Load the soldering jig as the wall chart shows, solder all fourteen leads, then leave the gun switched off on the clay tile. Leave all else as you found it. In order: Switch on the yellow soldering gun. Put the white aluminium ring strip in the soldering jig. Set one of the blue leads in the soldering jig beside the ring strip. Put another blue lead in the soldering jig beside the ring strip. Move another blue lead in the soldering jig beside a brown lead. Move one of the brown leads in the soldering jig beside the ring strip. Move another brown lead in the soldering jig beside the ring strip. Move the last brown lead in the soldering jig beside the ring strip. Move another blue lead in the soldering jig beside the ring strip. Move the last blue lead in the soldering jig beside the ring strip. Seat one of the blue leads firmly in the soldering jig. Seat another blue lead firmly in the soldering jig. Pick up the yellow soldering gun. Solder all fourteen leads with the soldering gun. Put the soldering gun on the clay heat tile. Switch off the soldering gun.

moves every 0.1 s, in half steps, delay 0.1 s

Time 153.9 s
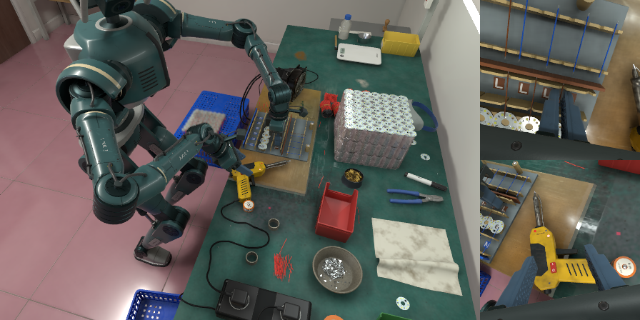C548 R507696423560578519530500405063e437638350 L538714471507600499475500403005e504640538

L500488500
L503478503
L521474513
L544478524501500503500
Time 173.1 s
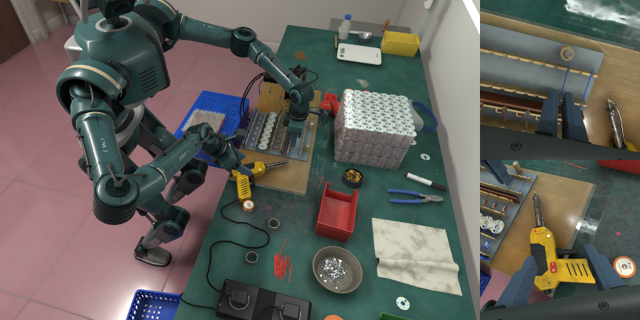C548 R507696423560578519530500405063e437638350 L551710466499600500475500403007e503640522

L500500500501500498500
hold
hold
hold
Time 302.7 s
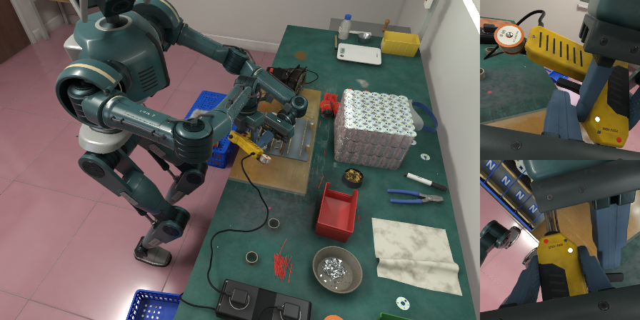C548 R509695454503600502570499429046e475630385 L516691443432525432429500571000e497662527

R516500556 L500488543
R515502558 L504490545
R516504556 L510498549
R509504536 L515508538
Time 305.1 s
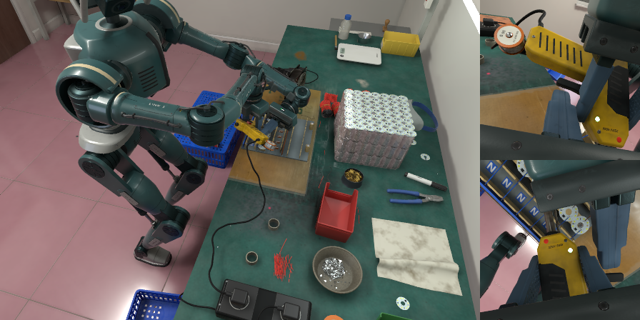C548 R513696469504600502570499429046e480632401 L520692459431525432429500571000e497663537

hold
hold
hold
hold
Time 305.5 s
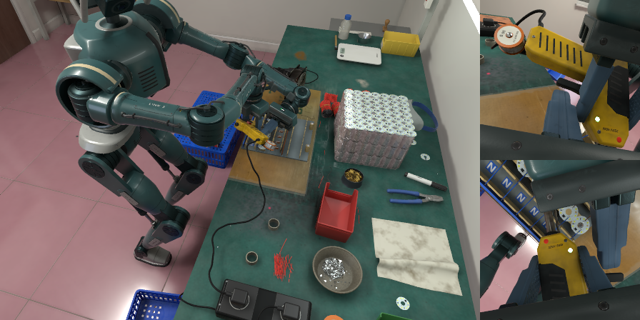C548 R513696469504600502570499429046e480632401 L520692459431525432429500571000e497663537

hold
hold
hold
hold
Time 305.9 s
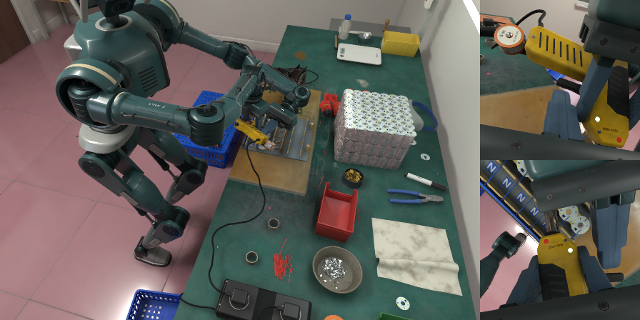C548 R513696469504600502570499429046e480632401 L520692459431525432429500571000e497663537

hold
hold
hold
R503502499 L503506499
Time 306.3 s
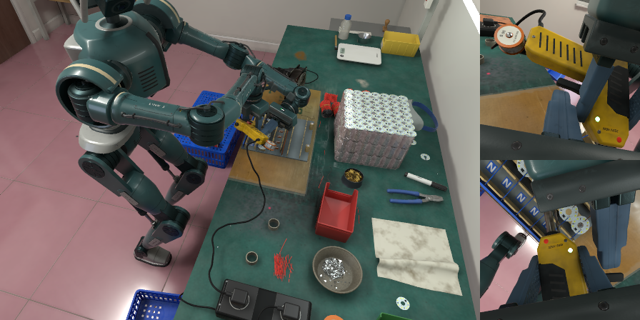C548 R513696469504600502570499429046e480632401 L520692459431525432429500571000e497663537

R503506497 L503510499
R503508497 L501510498
R501506498 L500506500
L501504498
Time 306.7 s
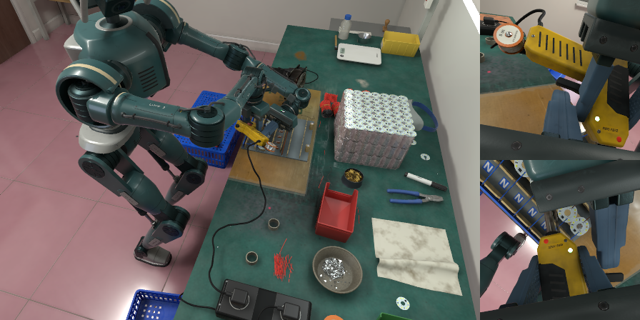C548 R514697469503600502570499429046e480632401 L520694458431525432429500571000e497663536

R499500497 L500502496
R500498496
hold
hold
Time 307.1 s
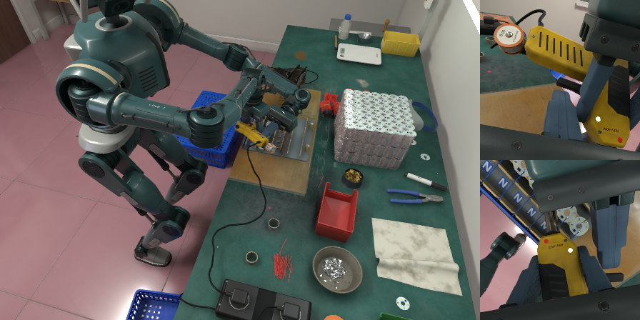C548 R514698468504600503570499429046e480633400 L520694458431525432429500571000e497663535

hold
hold
hold
hold
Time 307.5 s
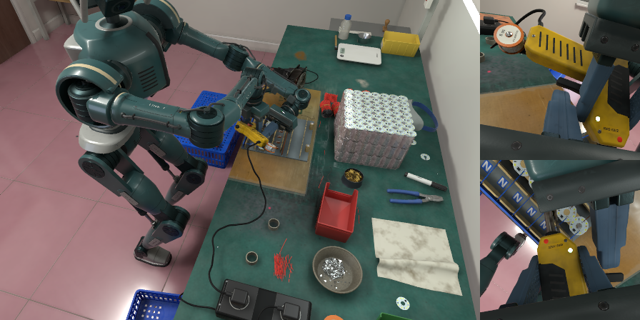C548 R514698468504600502570499429046e480633400 L520694458431525432429500571000e497663535

hold
hold
hold
hold
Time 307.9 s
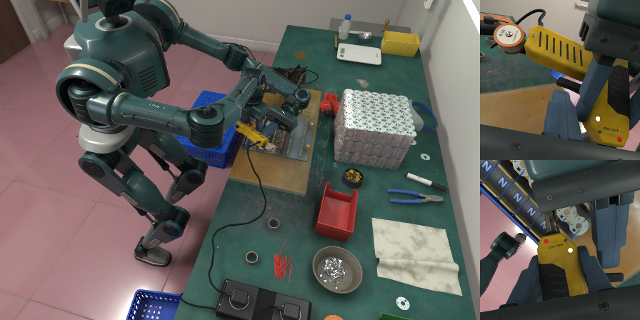C548 R514698468504600502570499429046e480633400 L520694458431525432429500571000e497663535

hold
hold
hold
hold
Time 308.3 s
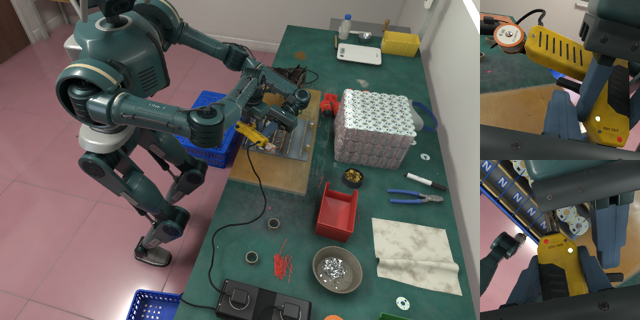C548 R514698468504600502570499429046e480633400 L520694458431525432429500571000e497663535

hold
R499498502 L499500502
L501500503
L501500503
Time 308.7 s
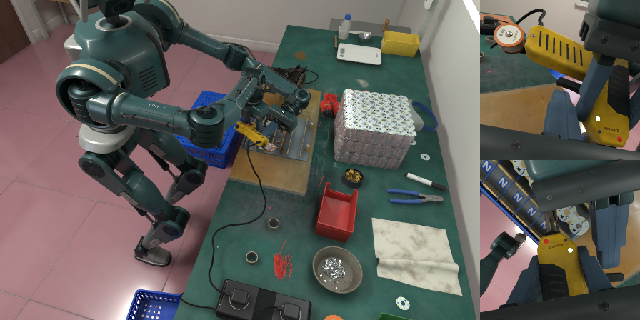C548 R514698469504600502570499429046e480633400 L520694458431525432429500571000e497663535

hold
hold
hold
hold
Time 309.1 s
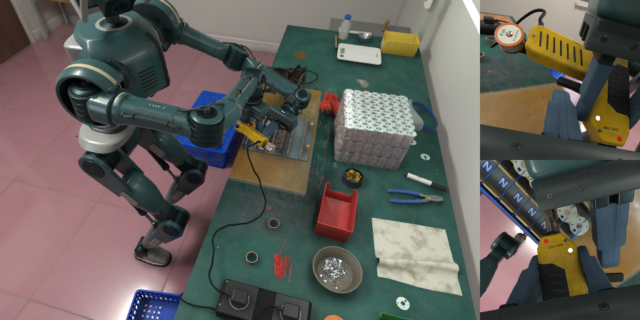C548 R514698469504600502570499429046e480633400 L520694458431525432429500571000e497663535

hold
hold
hold
hold
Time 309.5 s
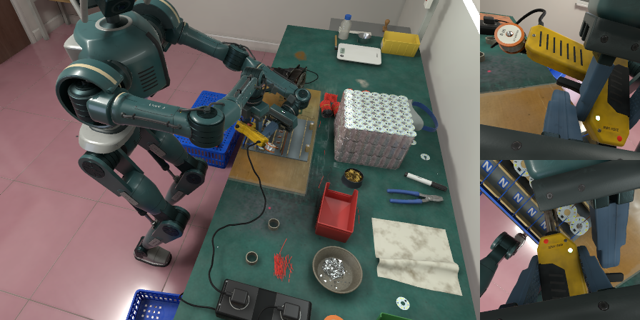C548 R514698469504600502570499429046e480633400 L520694458431525432429500571000e497663535

hold
hold
hold
hold
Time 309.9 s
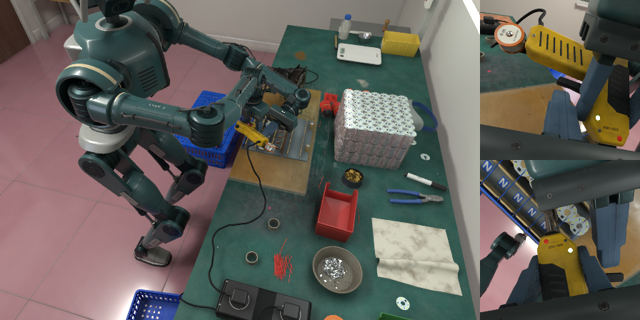C548 R514698469504600502570499429046e480633400 L520694458431525432429500571000e497663535

hold
hold
hold
R502498501
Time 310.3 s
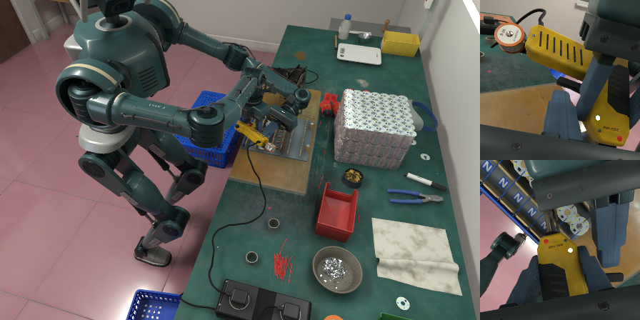C548 R514698469504600502570499429046e480633400 L520694458431525432429500571000e497663535

R501496503 L499498502
R499492502 L499492502
R499486497 L500488500
R494484483e496484483 L500492489
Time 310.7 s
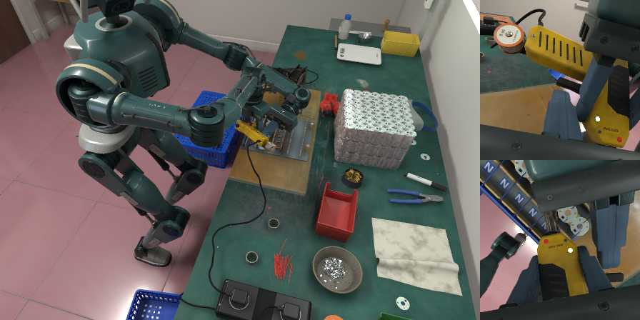C548 R514697469504600502570499429046e480633401 L520693458431525432429500571000e497663536

R489486470e491482468 L501500481
R488490465 L507510483
R489494468 L512518492
R495496481 L510514497
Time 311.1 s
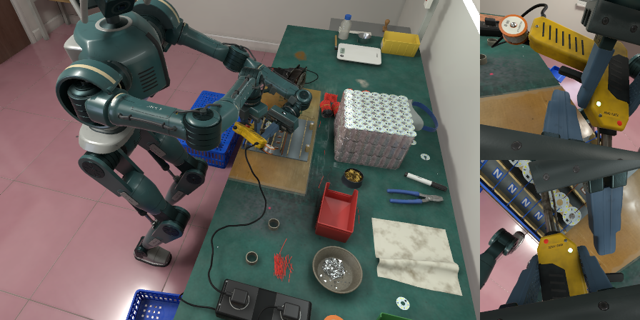C548 R512695464504600502570499429046e479630395 L521694456431525432429499571000e497663532

hold
hold
hold
R498498499
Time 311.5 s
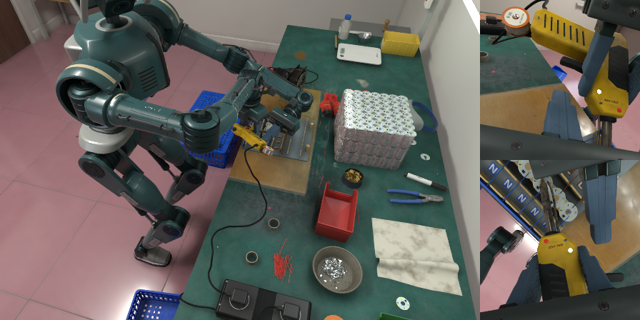C548 R511694462504600502570499429046e478630393 L522695455431525432429499571000e497662529

hold
hold
hold
hold
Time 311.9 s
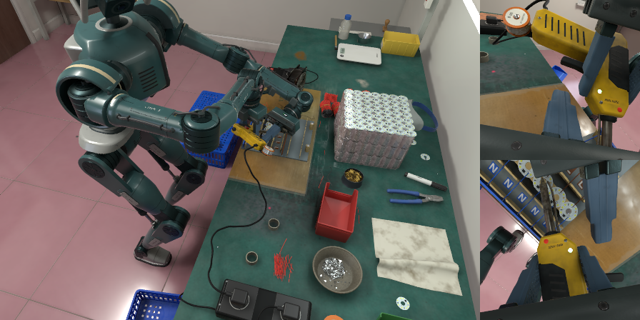C548 R511694462504600502570499429046e478630393 L522695455431525432429499571000e497662529

hold
hold
hold
hold
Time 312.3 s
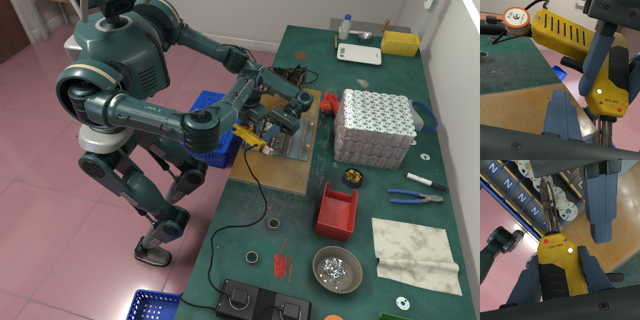C548 R511694462504600502570499429046e478630393 L522695455431525432429499571000e497662529

hold
hold
hold
hold
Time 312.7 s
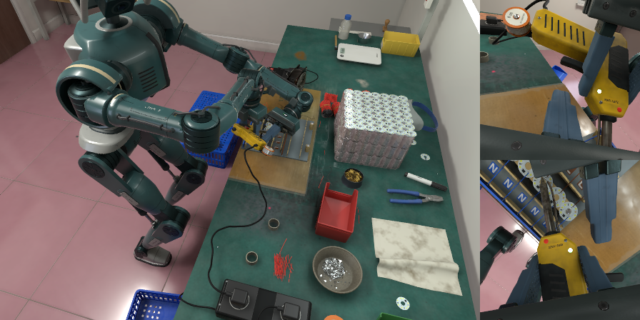C548 R511694462504600502570499429046e478630393 L522695455431525432429499571000e497662529

hold
hold
hold
hold
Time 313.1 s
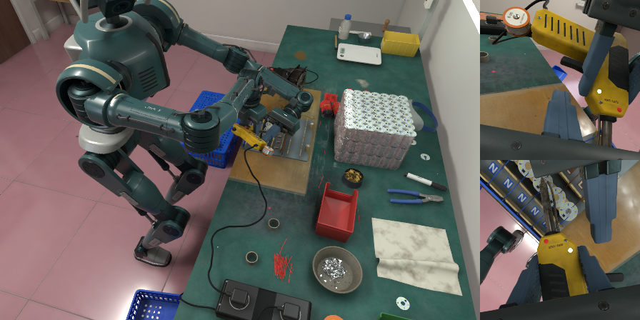C548 R511694462504600502570499429046e478630393 L522695455431525432429499571000e497662529

hold
hold
hold
hold
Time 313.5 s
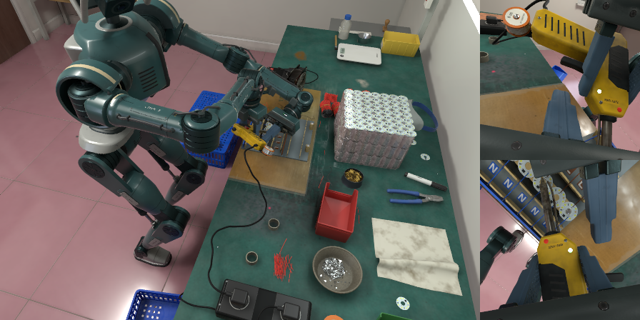C548 R511694462504600502570499429046e478630393 L522695455431525432429499571000e497662529

hold
hold
hold
hold
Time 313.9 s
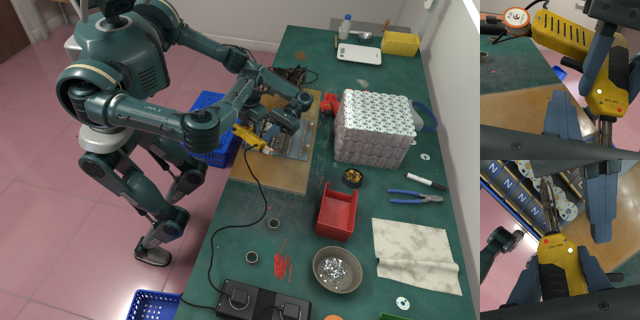C548 R511694462504600502570499429046e478630393 L522695455431525432429499571000e497662529

hold
hold
hold
hold
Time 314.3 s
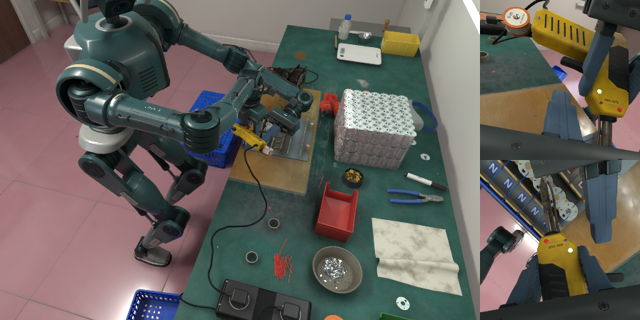C548 R511694462504600502570499429046e478630393 L522695455431525432429499571000e497662529

hold
hold
hold
hold
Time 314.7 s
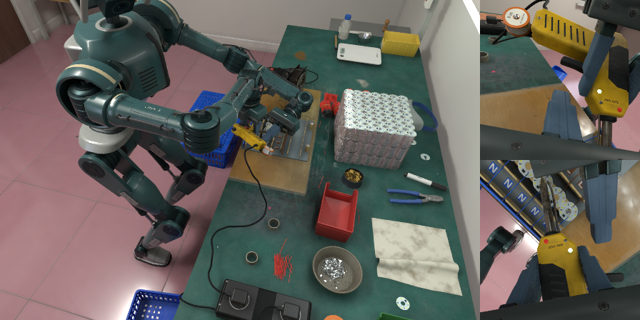C548 R511694462504600502570499429046e478630393 L522695455431525432429499571000e497662529

hold
hold
hold
hold
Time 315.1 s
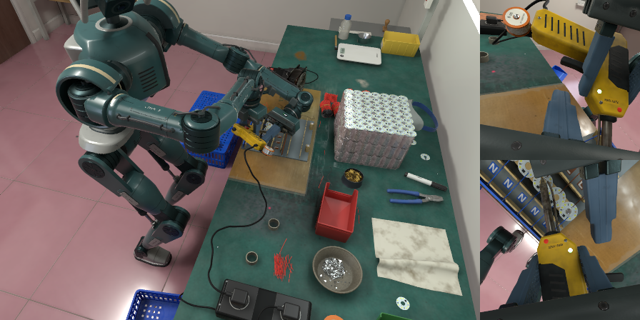C548 R511694462504600502570499429046e478630393 L522695455431525432429499571000e497662529

hold
hold
hold
hold
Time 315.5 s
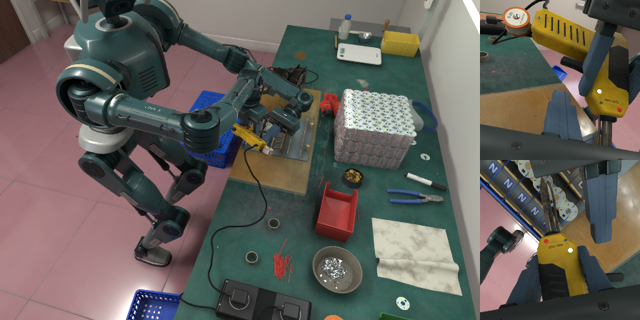C548 R511694462504600502570499429046e478630393 L522695455431525432429499571000e497662529

hold
hold
hold
hold
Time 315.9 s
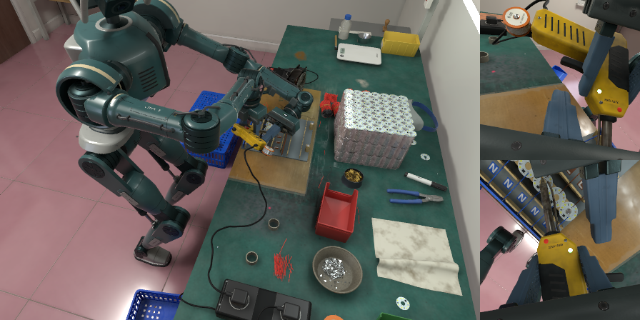C548 R511694462504600502570499429046e478630393 L522695455431525432429499571000e497662529

hold
L510496508
L520492521
L528482537504498500500
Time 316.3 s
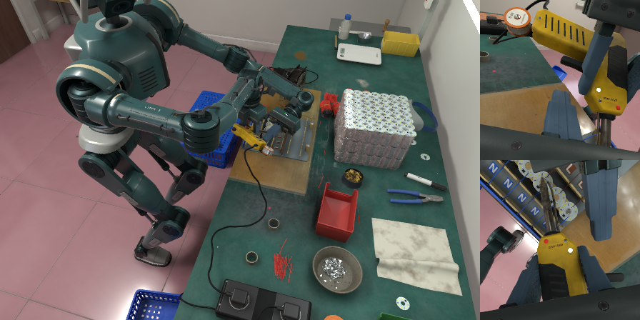C548 R511694462504600502570499429046e478630393 L523695456431525432429500571000e497662529

L532476549510494497500e514474536
L518470551515490495500
L499468545519486497500
L487466542521484496500
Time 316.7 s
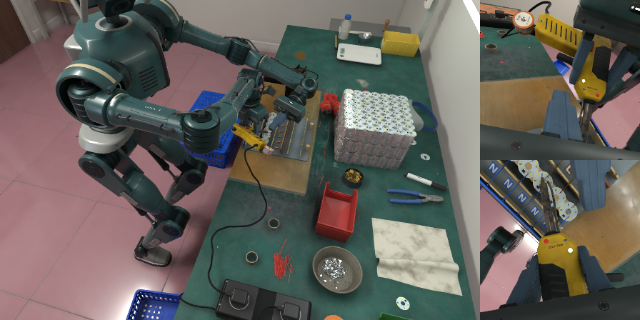C548 R511694462504600502570499429046e478630393 L528690465435531431427496568000e499658537

L483460543526482495500
L478458545528480494540
L476456549528480494540
L476456549528480494540e478448582
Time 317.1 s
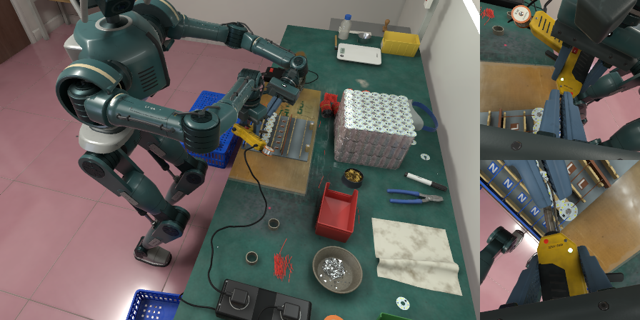C548 R511694462504600502570499429046e478630393 L524681475447548430417487554008e496653559

L476456549531480493540
L476456549531480493540
L478456549528480494540
R500492500 L479456552528480494540
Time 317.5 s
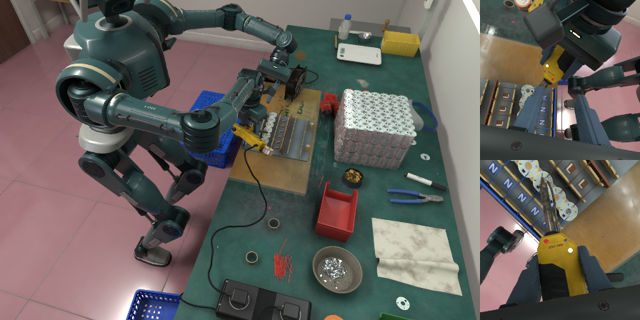C548 R511694462504600502570499429046e478630393 L519672485461566436409482537044e491642575

R500480500 L477460551530480495540
R500462496498502499500 L477464551530480495540
R498442488 L477468551530480495540
R497436471499506497500 L477470551531482493534
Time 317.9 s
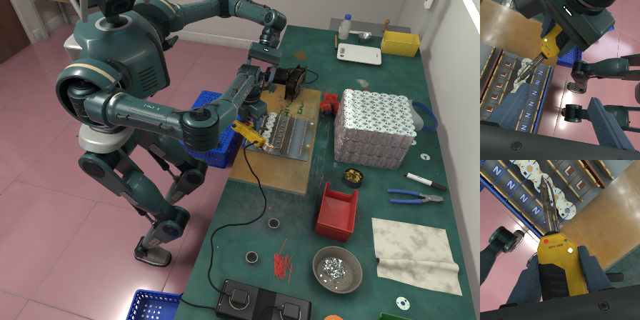C548 R511689461504600502570499428046e478628393 L515664496474580446404480518080e485633584

R493450441501510492500 L477472551529482492500
R489472416503516488500 L477474551528480494500
R488490402503518488500e444492409 L477474551530480495500
R488502400503520488500e435498409 L478472554531480493500
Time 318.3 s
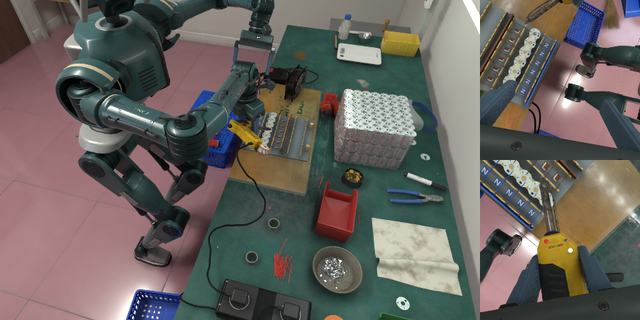C548 R509680448511599504563496422046e472623381 L510658507485591462401484499110e480627590

R488506400503520488500e430502416 L478472556531480493500e481472514
R487504400501520487500e426506423 L476472555530480495500e481470514
R487504400501520487500e421506429 L476472553530480495500e485474511
R487506398503520488500e416510436 L477474551528480494500
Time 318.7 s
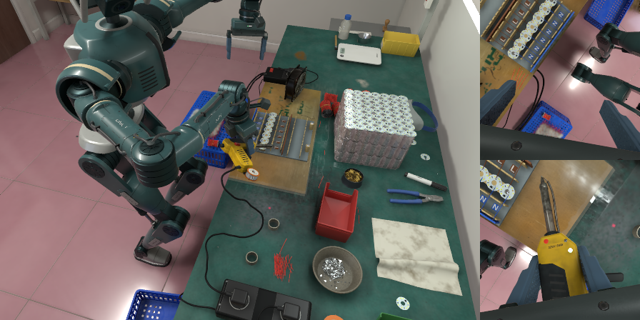C548 R507682426521598504550493414046e458624363 L505652519494598481402491481110e476621593

R489506399503520488500e413510443 L480478544526484495500
R488504400503520488500e410506451 L483482536521488496500
R488504400500520489500e411508458 L490488524514492497500
R488502400501520487500e410508466 L495492513507494499500
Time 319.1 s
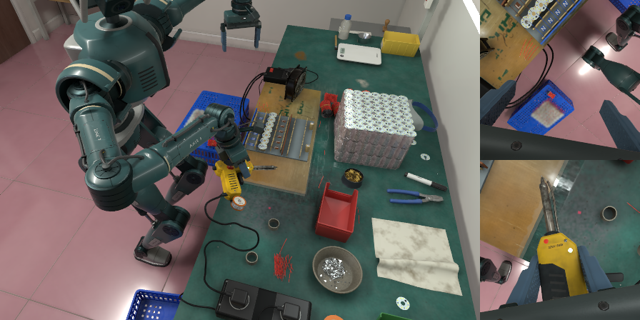C548 R504683405530595504537492407046e439626350 L501648528500600498405499469110e474618594

R488504400503520488500e408506472
R487506398503520488500e409504479 L497500501502500501500
R489504399503520488500 L500500500
R489502399503520488500
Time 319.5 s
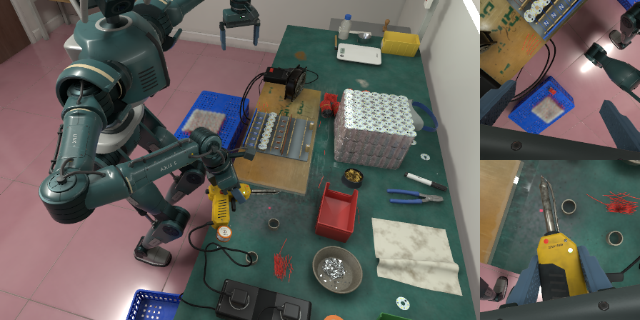C548 R501684384539592501522492403046e419628344 L501647529500600500405500467110e474617594

R487504400503520488500
R487504400503520488500
R487504398503520488500
R487502398503520488500
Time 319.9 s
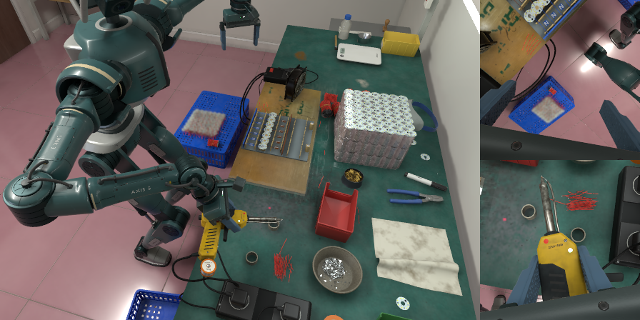C548 R499686365546589498509493401046e403629343 L501647529500600500405500467110e474617594

R487504398501520487500
R487504398501520487500
R487504398503520488500
R487504398502518490500
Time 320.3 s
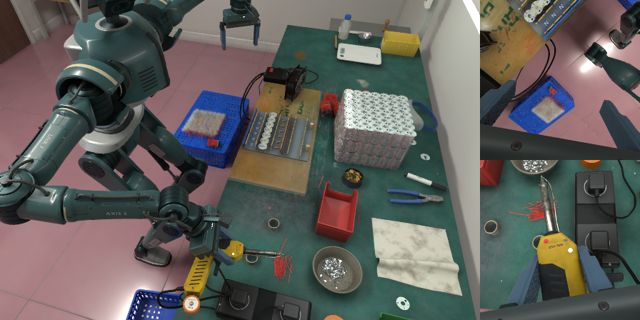C548 R496687340555583492492496400046e393629344 L501647528500600500405500467110e474617594

R487508398501516492500
R487514400500512494500
R486522402500508496500
R485526403
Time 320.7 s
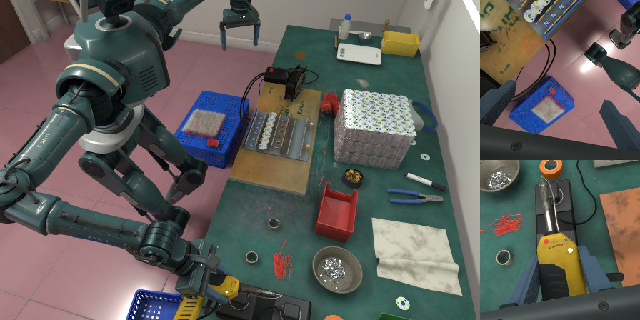C548 R493689319559580488482499402046e390629344 L501647528500600500405500467110e474617594

R484530405
R487524419
R493512454
hold
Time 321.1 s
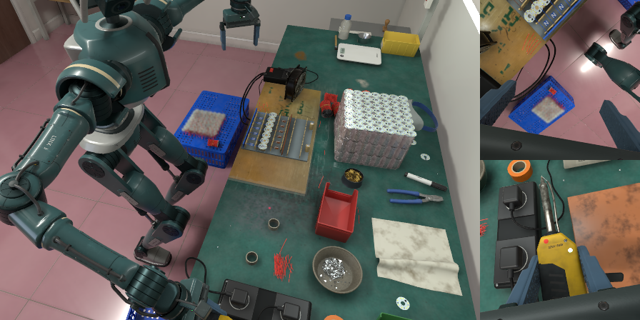C548 R490695302559580488481499402046e394630344 L501647528500600500405500467110e474617594

hold
hold
R494522467
R489546437502500501500
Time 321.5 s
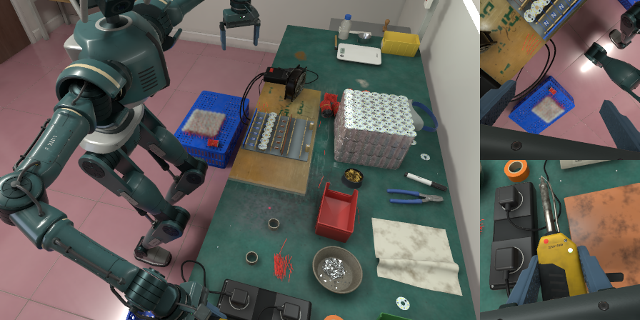C548 R490695300559579487481498402046e395630343 L501647529500600500405500467110e474617594

R491562442
R496560468e542514498
R498544488e525508502
R497526497e516504498
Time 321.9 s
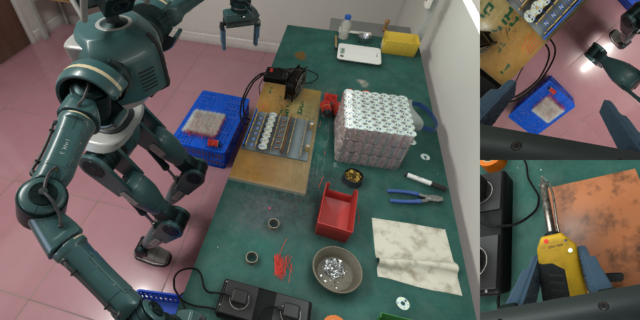C548 R488708290559580488481499402046e404633343 L501647528500600500405500467110e474617594

hold
R500502500
hold
hold
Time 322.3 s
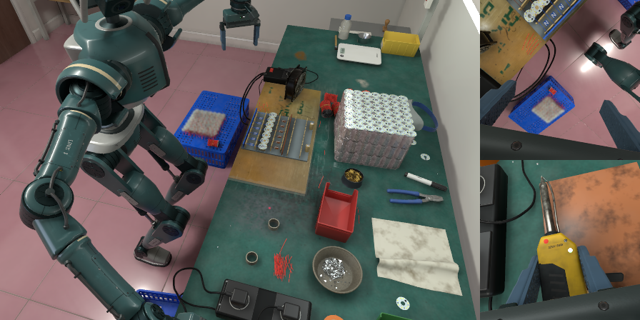C548 R488710290559580488481499402046e406633343 L501647528500600500405500467110e474617594

hold
hold
hold
hold
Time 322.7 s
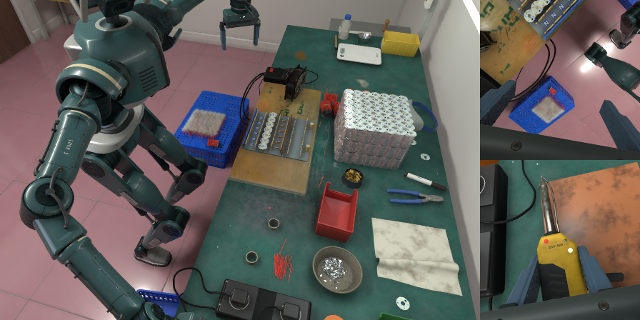C548 R488710290559580488481499402046e406633343 L501647529500600500405500467110e474617594

hold
hold
hold
hold
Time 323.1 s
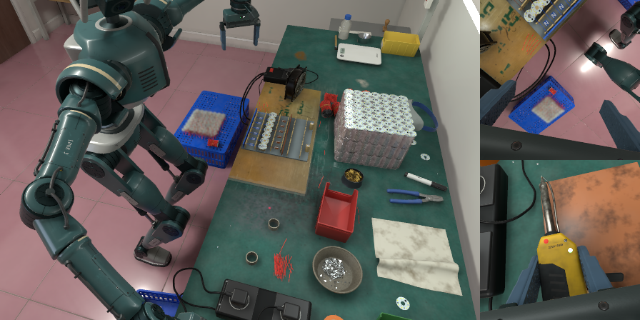C548 R488710290559580488481499402046e406633343 L501647528500600500405500467110e474617594

hold
hold
hold
hold
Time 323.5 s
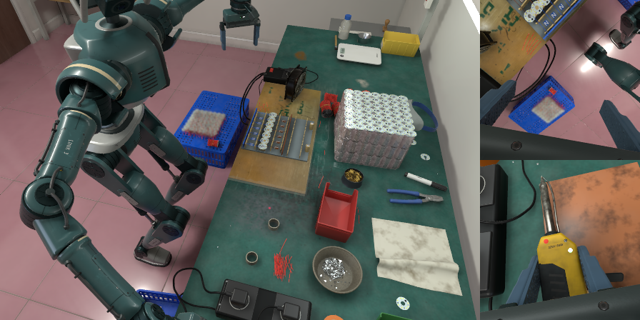C548 R488710290559580488481499402046e406633343 L501647528500600500405500467110e474617594

hold
hold
hold
hold
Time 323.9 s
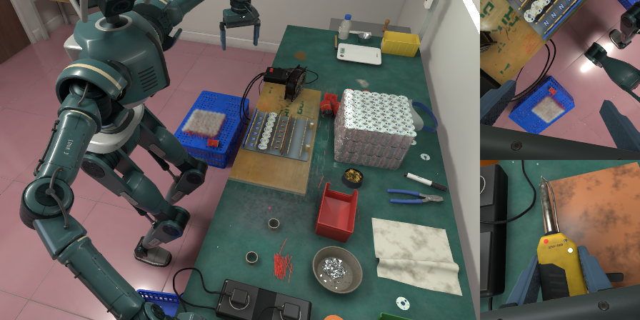C548 R488710290559580488481499402046e406633343 L501647528500600500405500467110e474617594

hold
hold
hold
hold
